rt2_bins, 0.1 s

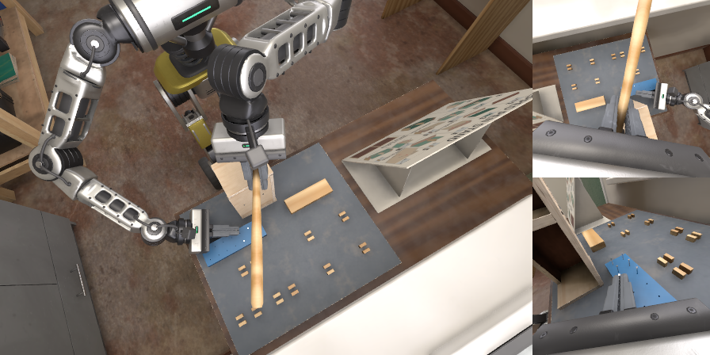R 506 -205 42, 45 79 -41, 87 -50 0, 1. L 522 -106 333, 36 -19 -91, -54 -84 -4, 12. Base. Camera 684 -163 806, -32 15 -94, 56 83 -6

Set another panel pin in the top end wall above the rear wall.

0 128 128 138 128 128 128 255 128 128 128 128 128 128 255 128 128 128
